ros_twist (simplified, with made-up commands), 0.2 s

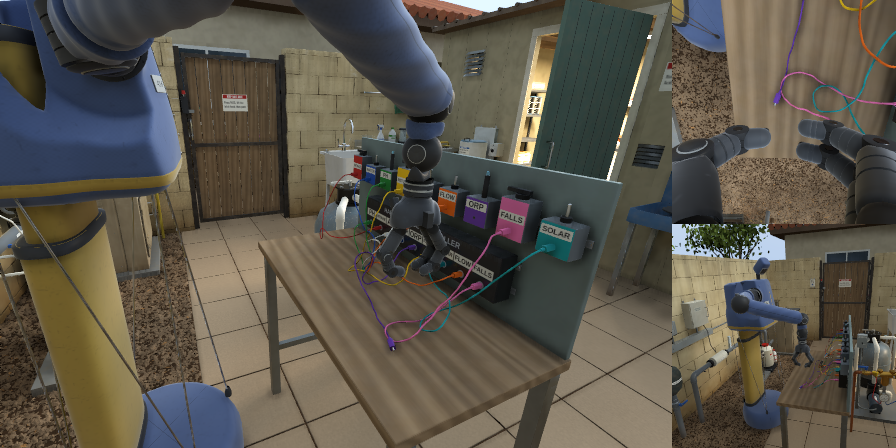R 657 -497 203, 0 -1 -100, 100 7 0, 30, tips 0 -27 159, 15 25 160, -15 26 160. Base. Camera 278 -1075 550, 32 89 -33, 94 -33 2

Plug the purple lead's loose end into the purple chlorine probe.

twist: {linear: {x: -0.102, y: -0.003, z: -0.226}, angular: {x: 0.02, y: 0.01, z: -0.85}}
gripper: {position: 0.030}
thumb: {thumb_x: 0.000, thumb_y: 0.000, thumb_z: 0.000}
index: {index_x: 0.000, index_y: 0.000, index_z: 0.000}
middle: {middle_x: 0.000, middle_y: 0.000, middle_z: 0.000}
cmd_vel: {linear: {x: 0.000, y: 0.000}, angular: {z: 0.00}}
